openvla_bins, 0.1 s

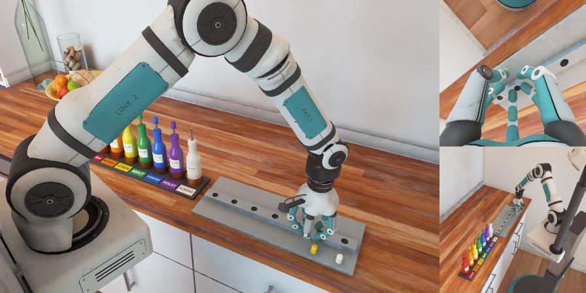R 234 213 907, 0 82 57, 46 -51 73, 31, tips 0 -24 146, 22 -7 146, 14 19 147, -14 19 146, -23 -7 146. Base. Camera 774, -1 -82 -57

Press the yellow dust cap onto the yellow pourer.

132 134 128 128 128 128 51 128 128 128 128 128 128 128 128 128 128 128 128 128 128 128 128 128 128
